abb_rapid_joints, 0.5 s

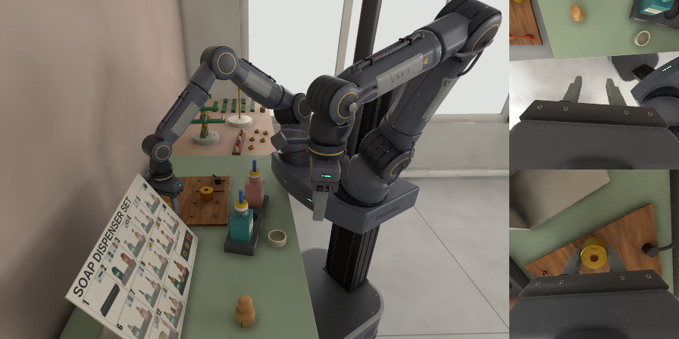R joints -10 56 -15 77 -10 48 -30, 572 -186 52, 0 0 -100, 61 -79 0, 46. L joints -3 5 -4 104 -20 72 -35, 387 286 291, 0 -1 -100, -64 -77 0, 46. Torso joints 520. Base. Camera 768 644 672, -47 -73 -50, -84 54 0
T_ROB_R: MoveAbsJ [-9.7,56.5,-14.8,76.8,-10.3,48.4,-29.5], vmax, fine, tool0;
T_ROB_R: g_MoveTo 45.6;
T_ROB_L: MoveAbsJ [-3.3,4.5,-4.3,103.5,-20.3,72.3,-34.7], vmax, fine, tool0;
T_ROB_L: g_MoveTo 45.8;
Set_torso [519.8];
Set_base [0.0,0.0,0.0];

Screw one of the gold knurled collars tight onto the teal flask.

T_ROB_R: MoveAbsJ [-15.2,45.1,-7.4,84.6,-17.6,55.2,-48.8], vmax, fine, tool0;
T_ROB_R: g_MoveTo 35.2;
T_ROB_L: MoveAbsJ [-0.5,12.9,-0.2,105.5,-11.5,57.6,-60.5], vmax, fine, tool0;
T_ROB_L: g_MoveTo 85.8;
